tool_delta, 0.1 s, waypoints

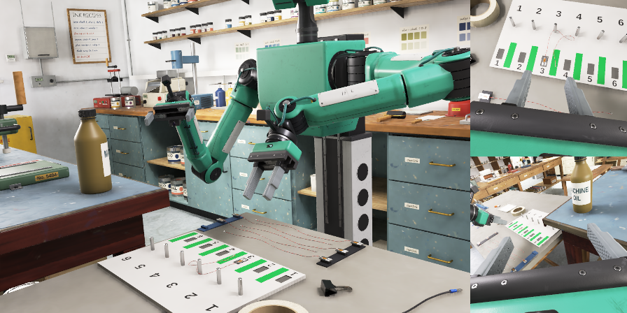R -203 134 1348, -5 17 -98, -100 4 6, 110. L 33 266 966, -43 71 -55, -68 14 72, 50. Camera 393, -1 19 98, 100 6 0

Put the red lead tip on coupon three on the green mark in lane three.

done
